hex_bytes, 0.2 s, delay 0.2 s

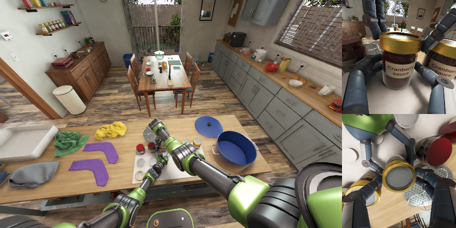R -66 858 493, -11 99 4, -94 -11 32, 65, tips 0 -41 145, 12 41 146, -12 41 147. L -66 914 485, -1 13 99, 100 0 1, 61, tips 0 38 145, 12 -40 146, -12 -40 146. Base. Camera 1834, 0 71 70, 100 0 0

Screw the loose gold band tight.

80280580A7EA760D7F9A88008008008008008008008008008007FD804800800800A1D800800800800800800800800800800800800
